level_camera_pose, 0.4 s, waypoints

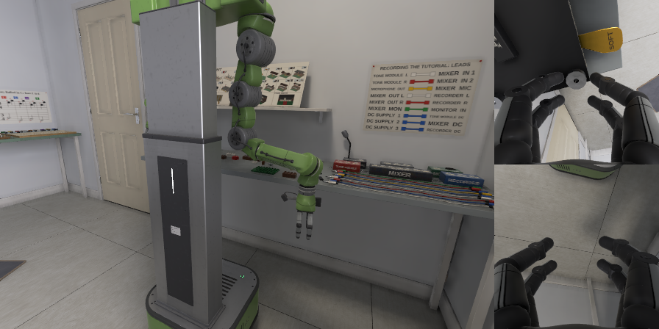R 223 447 781, 0 100 0, 23 0 97, 60, tips 18 -38 147, 18 38 147, -18 38 147, -18 -38 147. L -628 242 1551, -4 100 5, -71 0 -70, 34, tips 19 25 147, 18 -25 146, -18 -25 146, -18 25 146. Base. Camera 1107, 1 24 97, 100 -2 0
R556612445500600500523500597060t500500500i500500500m500500500r500500500 L343560638496600505429500430034t500500500i500500500m500500500r500500500 B500500500

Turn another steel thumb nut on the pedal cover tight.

L342560635493600500501500400033m500501500
